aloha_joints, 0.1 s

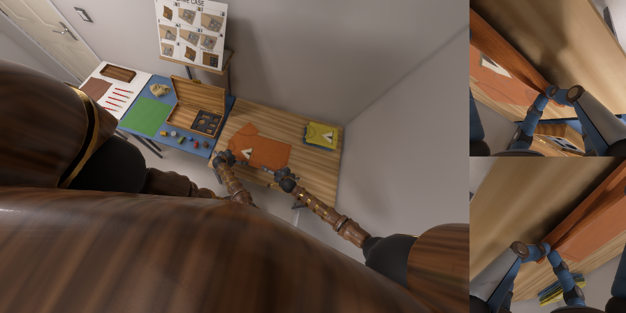R joints 84 39 -147 94 -11 -51 78, 471 -211 47, 50 -1 -87, 87 -2 50, 0, tips 0 -8 178, 140 0 160, 0 11 179, -116 0 177. L joints -93 43 146 93 7 -43 -70, 473 186 44, 50 -1 -87, -87 2 -50, 0, tips 0 8 179, 139 0 161, 0 -12 179, -116 0 177. Torso joints 690. Base. Head 18 69. Camera 87 14 1128, 34 12 -93, 31 -95 0
[-1.616, 0.749, 2.554, 1.631, 0.123, -0.747, -1.219, 0.00, 0.000, 0.008, 0.179, 0.139, 0.000, 0.161, 0.000, -0.012, 0.179, -0.116, 0.000, 0.177, 1.464, 0.683, -2.562, 1.649, -0.187, -0.890, 1.364, 0.00, 0.000, -0.008, 0.178, 0.140, 0.000, 0.160, 0.000, 0.011, 0.179, -0.116, 0.000, 0.177, 0.690, 0.000, 0.000, 0.000, 0.319, 1.197]

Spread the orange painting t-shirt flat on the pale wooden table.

[-1.611, 0.751, 2.554, 1.630, 0.117, -0.747, -1.216, 0.00, 0.000, -0.014, 0.164, 0.139, 0.000, 0.161, 0.000, 0.021, 0.156, -0.116, 0.000, 0.176, 1.463, 0.683, -2.564, 1.647, -0.184, -0.890, 1.363, 0.00, 0.000, 0.012, 0.165, 0.140, 0.000, 0.160, 0.000, -0.020, 0.157, -0.116, 0.000, 0.176, 0.689, 0.000, 0.000, 0.000, 0.319, 1.197]
